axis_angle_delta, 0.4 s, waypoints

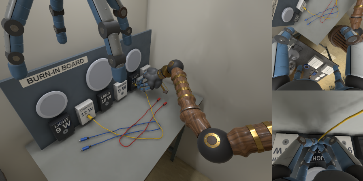R 905 -172 61, 72 19 -67, 27 81 52, 2, tips 0 -13 177, 15 1 178, 2 8 174, -8 -3 175. L 618 279 501, 0 0 -100, 0 -100 0, 195, tips 0 110 179, 110 0 179, 0 -110 179, -110 0 179. Camera 347 397 616, 57 -55 -60, -68 -73 2

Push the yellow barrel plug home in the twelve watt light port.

right position: 0.6 0.2 -0.2; rotation: 0.51 -0.43 -0.75 0.3; gripper: 0.0; thumb: 0.0 1.2 -0.7; index: -2.0 -0.1 -1.3; middle: -0.2 -1.2 -0.7; ring: 1.5 0.3 -0.9
left position: 0.1 0.0 0.0
